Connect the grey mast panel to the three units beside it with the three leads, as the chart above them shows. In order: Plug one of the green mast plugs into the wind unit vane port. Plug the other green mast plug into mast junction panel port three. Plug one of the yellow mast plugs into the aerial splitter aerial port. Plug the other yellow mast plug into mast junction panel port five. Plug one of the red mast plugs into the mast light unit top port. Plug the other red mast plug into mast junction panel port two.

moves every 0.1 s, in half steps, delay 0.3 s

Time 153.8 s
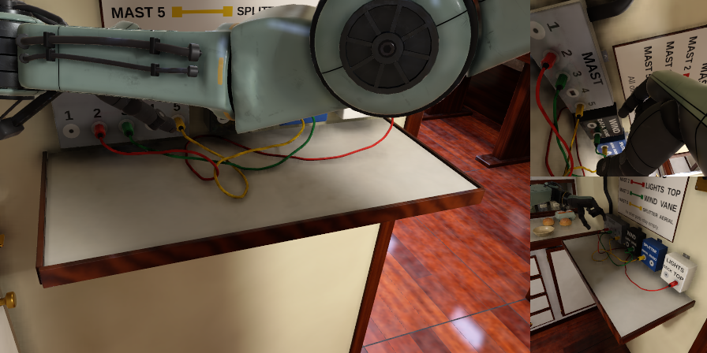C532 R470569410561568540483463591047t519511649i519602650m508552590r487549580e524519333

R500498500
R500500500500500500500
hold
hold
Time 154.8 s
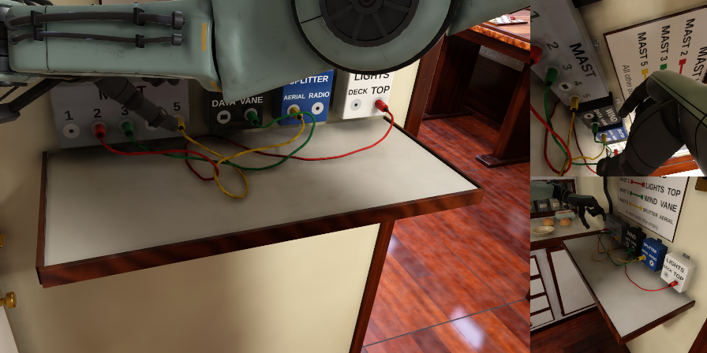C532 R472568409562570535490463592047t519511649i519602650m508552590r487549580e521515334

done
